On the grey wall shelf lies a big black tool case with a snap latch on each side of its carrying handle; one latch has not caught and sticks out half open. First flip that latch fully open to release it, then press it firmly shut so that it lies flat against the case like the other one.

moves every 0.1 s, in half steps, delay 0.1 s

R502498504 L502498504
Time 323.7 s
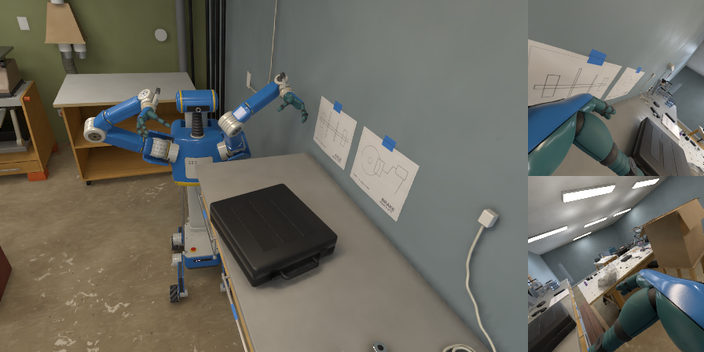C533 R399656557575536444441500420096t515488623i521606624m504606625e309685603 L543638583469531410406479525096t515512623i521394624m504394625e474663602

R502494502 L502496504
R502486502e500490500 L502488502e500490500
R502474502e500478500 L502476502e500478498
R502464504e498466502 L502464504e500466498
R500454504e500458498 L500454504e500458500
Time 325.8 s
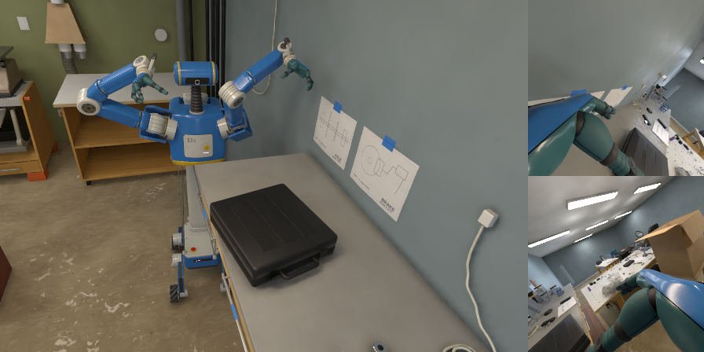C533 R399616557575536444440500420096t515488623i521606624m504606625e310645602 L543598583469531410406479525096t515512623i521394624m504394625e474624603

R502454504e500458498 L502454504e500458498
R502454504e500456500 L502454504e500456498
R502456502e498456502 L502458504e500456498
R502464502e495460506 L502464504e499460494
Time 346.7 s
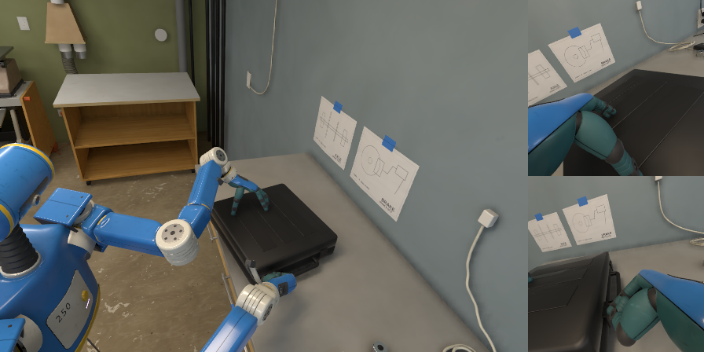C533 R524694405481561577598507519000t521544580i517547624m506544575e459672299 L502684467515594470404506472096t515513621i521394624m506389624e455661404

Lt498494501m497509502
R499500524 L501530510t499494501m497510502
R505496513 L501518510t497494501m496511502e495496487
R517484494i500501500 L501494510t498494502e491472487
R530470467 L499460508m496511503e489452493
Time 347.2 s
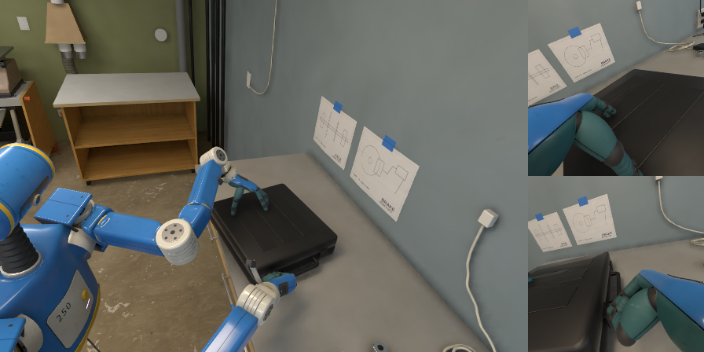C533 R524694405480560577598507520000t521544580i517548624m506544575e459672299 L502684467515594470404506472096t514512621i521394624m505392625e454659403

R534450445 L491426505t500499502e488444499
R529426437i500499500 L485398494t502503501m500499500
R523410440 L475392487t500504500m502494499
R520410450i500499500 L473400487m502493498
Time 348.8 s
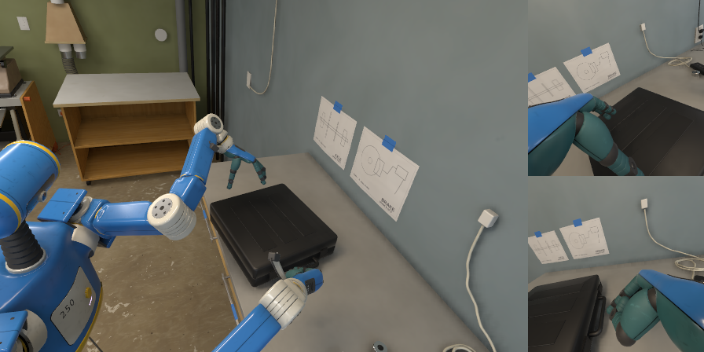C533 R535669388480561577598507520000t521544580i518548625m506544575e457663296 L498655467514594468404505471096t515512623i521394624m504394625e450642405

L494496499
R494496497
hold
hold
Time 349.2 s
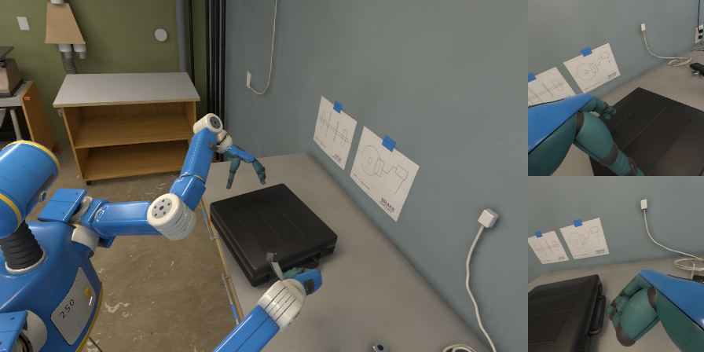C533 R534668387480560577598507520000t521544580i518548625m506544575e457663295 L497654466514594468404505471096t515512623i521394624m504394625e450641405

hold
Rt500500501i499502501
Rt499500512i498514503m500500507
Rt497486535i499528505m499509529
Rt495459542i503550501m498536546
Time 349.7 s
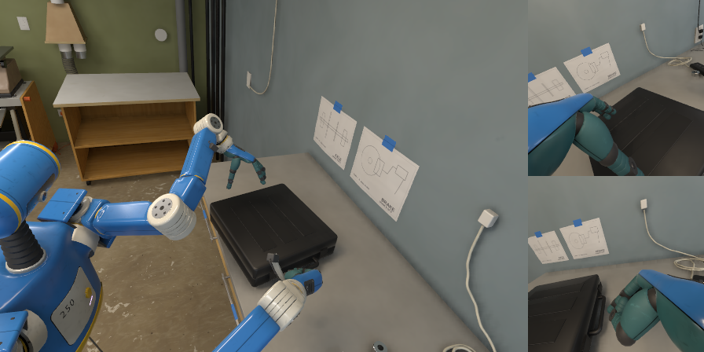C533 R534668387480560577598507520000t520544593i516557627m506543584e457663295 L497655466514594468404505471096t515512623i521394624m504394625e450641405

Rt495446531i504547498m498560542
Rt497459513i502528497m499555523
Rt499477500i503515496m500533505
Rt500491498m500512499
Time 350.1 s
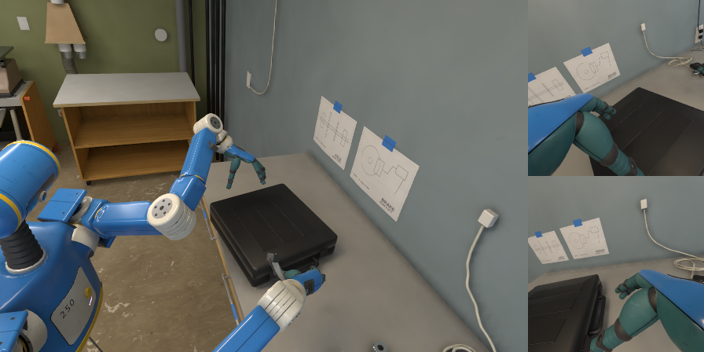C533 R534668387480560577598507520094t515493625i519601626m504603626e457663295 L497655467514594468404505471096t515512623i521394624m504394625e450641405

hold
hold
hold
hold
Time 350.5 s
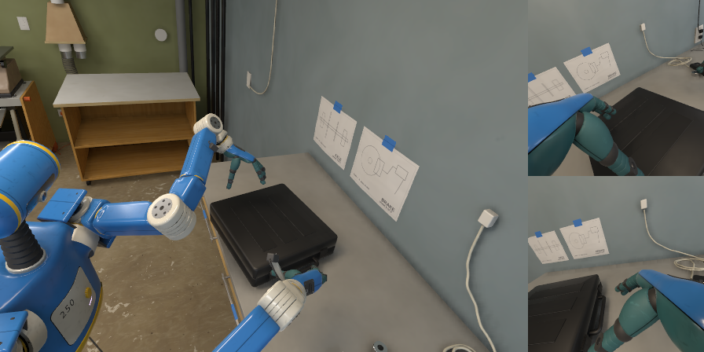C533 R534668387480560577598507520096t515488623i521602626m504606625e457663295 L497655466514594468404505471096t515512623i521394624m504394625e450641405

hold
hold
hold
hold
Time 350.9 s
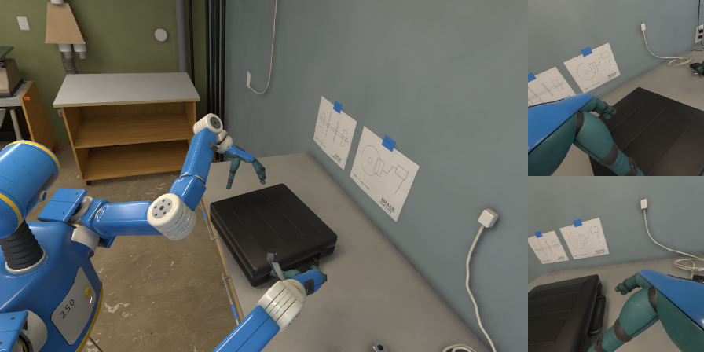C533 R534668387480560577598507520096t515488623i521602626m504606625e457663295 L497655466514594468404505471096t515512623i521394624m504394625e450641405

hold
hold
hold
hold
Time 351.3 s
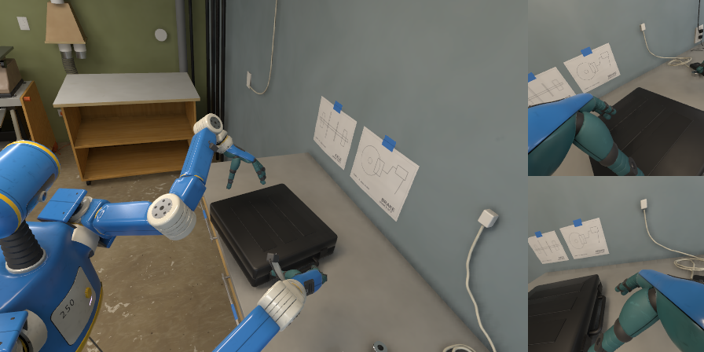C533 R534668387480560577598507520096t515488623i521602626m504606625e457663295 L497655466514594468404505471096t515512623i521394624m504394625e450641405

done
